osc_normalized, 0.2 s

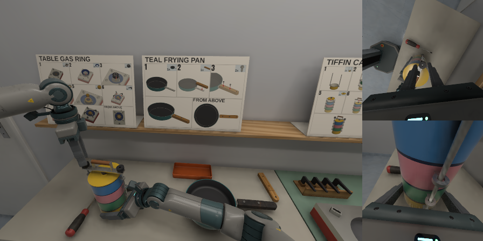R 538 344 26, 16 85 -50, 98 -18 0, 115. L 542 412 267, 0 0 -100, 86 51 0, 35. Base. Head 5 28. Camera 146 11 662, 88 8 -47, 9 -100 0

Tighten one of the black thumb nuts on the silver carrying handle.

[0.000, 0.000, 0.000, 0.000, 0.000, 0.000, -0.63, 0.000, -0.001, -0.064, 0.000, 0.000, 0.000, 0.46, 0.000, 0.000, 0.000, 0.000, 0.000]
